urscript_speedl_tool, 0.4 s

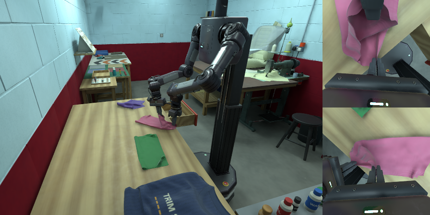R -9 592 1151, 18 98 -12, -88 21 43, 2. L 90 640 1107, -5 100 4, 53 0 85, 3. Base. Camera 1463, 0 42 91, 100 0 0

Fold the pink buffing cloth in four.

speedl(in_tool([0.000, 0.000, 0.000, 0.00, 0.00, 0.00]), a=5) # right
rq_move(255) # right
speedl(in_tool([-0.007, 0.019, -0.036, 0.00, 0.03, 0.00]), a=5) # left
rq_move(242) # left
set_base([0.000, 0.000, 0.000])
